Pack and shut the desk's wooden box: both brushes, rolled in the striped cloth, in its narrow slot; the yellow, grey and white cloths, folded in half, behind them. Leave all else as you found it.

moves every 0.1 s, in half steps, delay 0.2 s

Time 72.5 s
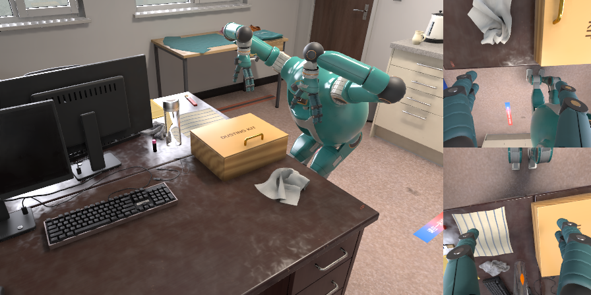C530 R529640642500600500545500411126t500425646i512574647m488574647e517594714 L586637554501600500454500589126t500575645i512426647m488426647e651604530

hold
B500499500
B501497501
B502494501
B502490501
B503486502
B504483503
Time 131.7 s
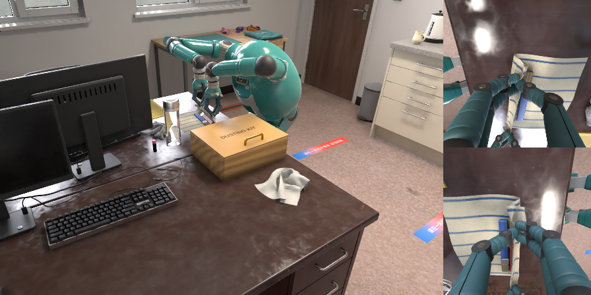C530 R474685688500600500586500552000t500495645i512505647m488504646e434621751 L493684652500600500414500448000t500506645i512497645m488497646e550607607

R484508493 L486510491
R487510495 L486512491
R487512495 L486512491
R487514495 L488514491
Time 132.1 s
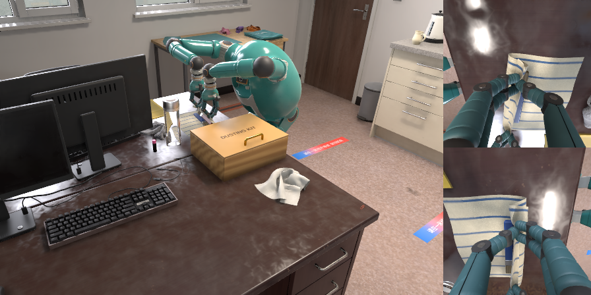C530 R470687687500600500586500552000t500495645i512505647m488504646e434622751 L489686650500600500414500448000t500506645i512497645m488497646e548608607

R488514494 L488516492
R491514496 L490518494
R491514498 L492516494
R491514498 L493516495
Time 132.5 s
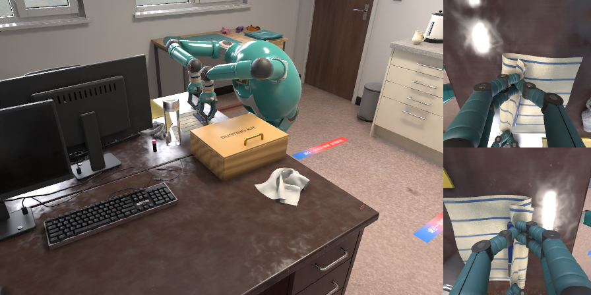C530 R468689685500600500586500552000t500495645i512505647m488504646e434624751 L487689648500600500414500448000t500506645i512497645m488497646e546610608

R494514499 L493514495
R496512501 L495512497
R498508500 L500508498
hold
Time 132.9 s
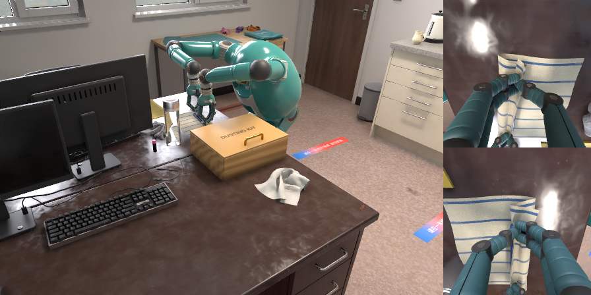C530 R466692685500600500586500552000t500495645i512505647m488504646e434626751 L485692648500600500414500448000t500506645i512497645m488497646e545612608

L500502498
hold
L500502498
Rm500480489 Lt500473483
R496506501t500520488i500484491m500486492 L497502497t500480488i500513493m500515492
R494506499t500506496i500495497m500497498 L495502495t500494496i500502498m500503497
R493506497t500493500i500507500m500508500 L495502495t500506500i500492501m500492500
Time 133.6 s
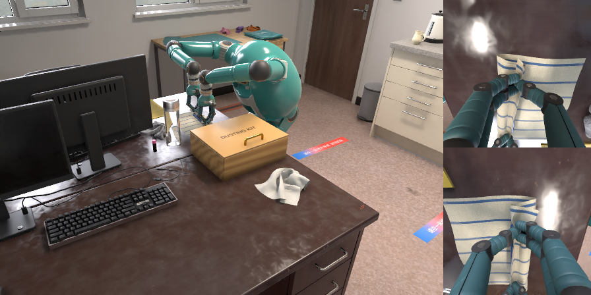C530 R466692684500600500586500552000t500495645i512505647m488504646e434626751 L485693648500600500414500448000t500506645i512497645m488497646e544613608

R493506497t500494501i500505500m500506501 L495502497t500505501i500493502m500494501
R493504497t500489501i500510500m500511501 L495502497t500510501i500488502m500489501
R496502499t500494501 L495500497t500506501i500494501m500494501
R496500499t500494500i500511500m500513501 L493500497t500506500i500494500m500494500
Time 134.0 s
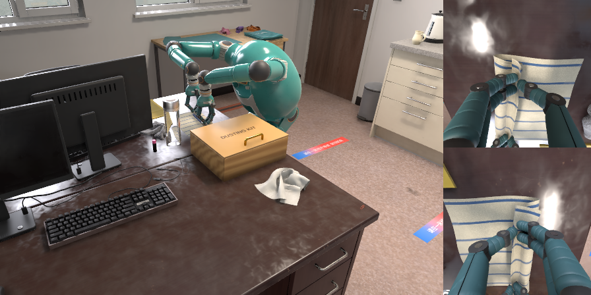C530 R465692684500600500586500552000t500491645i512508646m488507645e433626751 L484693647500600500414500448001t500509645i512492646m488492646e544613608

R495500497i500509500m500512501
R495502497t500496500m500512501 L496502499t500504500i500496500m500496500e495492505
R495502497t500495500m500511501 L493502497t500503500i500496500m500496500e493494506
R493500497 L493500497t500504500i500495500m500495500
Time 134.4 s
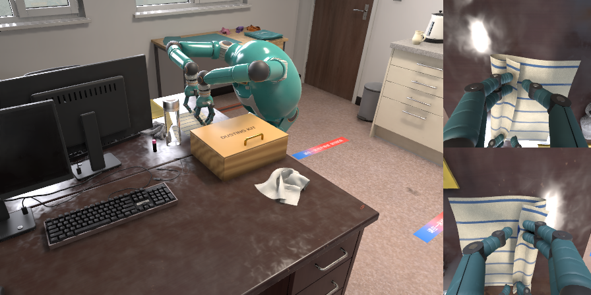C530 R464692683500600500586500552018t500483645i512519646m488518646e433627751 L483693646500600500414500448016t500517646i512485647m488485647e543613608

R493498497i500500501 L495500497t500503500
Rm500502500 Lm500498500
R500500498m500496500
Ri500499500m500494500
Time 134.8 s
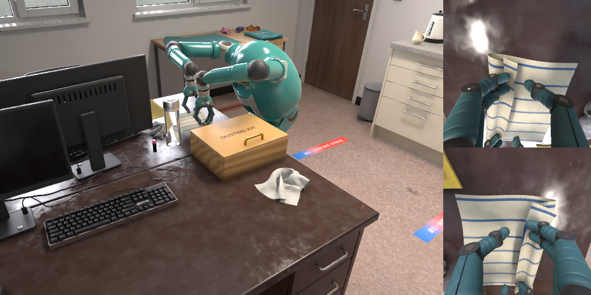C530 R462692683500600500586500552029t500479646i512522646m488528647e433627751 L481693646500600500414500448024t500521646i512480647m488480647e542613609

Rm500494500
Rm500496500
hold
hold
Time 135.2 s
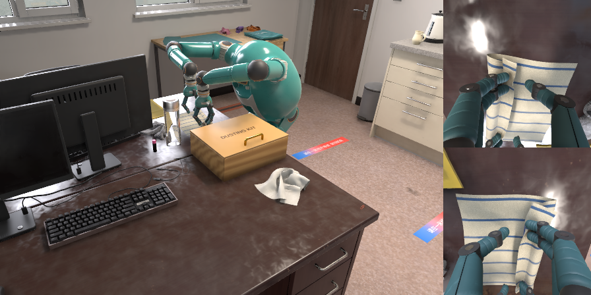C530 R462692683500600500586500552027t500478646i512521647m488523647e433627750 L481693645500600500414500448026t500522646i512479647m488479647e542613609

R498500498 L498502498
R493500497 L493502497
R488502494 L488502494
R484504493e502494498 L486502493
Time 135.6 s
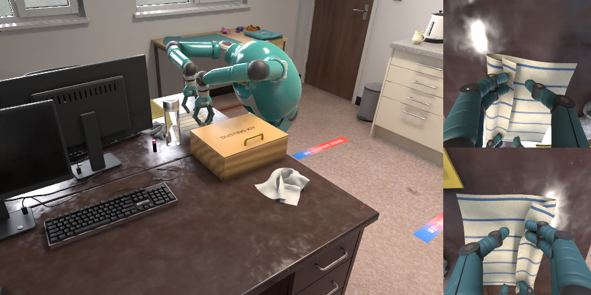C530 R462692682500600500586500552026t500478646i512521647m488521647e434627750 L481693645500600500414500448026t500522646i512479647m488479647e542613609

R482504492e502494498 L484502491
R481502490e501504496 L481502490
R479506488e501504496 L479504490
R479506488e501504496 L479504490
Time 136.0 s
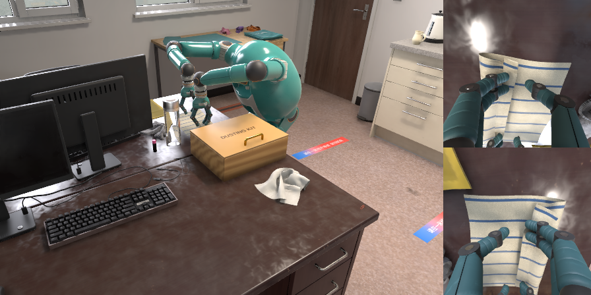C530 R458693681500600500586500552026t500478646i512521647m488521647e434626750 L478694644500600500414500448026t500522646i512479647m488479647e541613609

R479506488 L479504488
R479508490 L481504488
R479506490 L481504488
R481502488500502500500 L483502488
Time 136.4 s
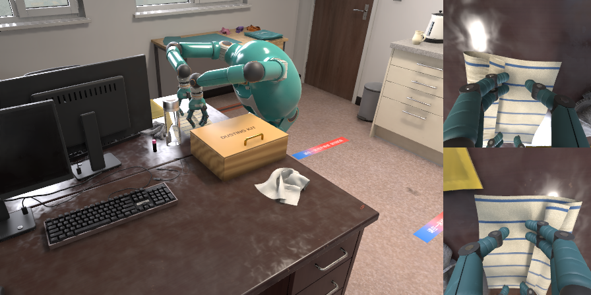C530 R454694678500600500586500552026t500478646i512521647m488521647e434628749 L473695641500600500414500448026t500522646i512479647m488479647e538615610

R481500488500504500500 L483500489
R479498488500504500500 L483496489
R479496488500506500500 L483494489
R481494488500506500500 L483494488
